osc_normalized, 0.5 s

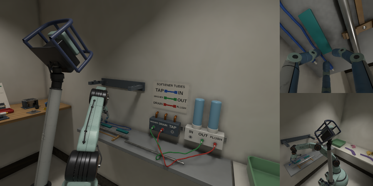R 481 422 45, 4 6 -100, -56 83 3, 30, tips 0 -23 147, 20 12 146, -20 11 147. Base. Camera -346 -463 542, 84 51 -19, 52 -85 4

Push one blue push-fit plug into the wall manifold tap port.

[0.098, 0.153, -0.046, 0.000, 0.000, 0.000, 0.58, 0.000, 0.000, 0.000, 0.000, 0.000, 0.000, 0.000, 0.000, 0.000, 0.000, 0.000, 0.000]
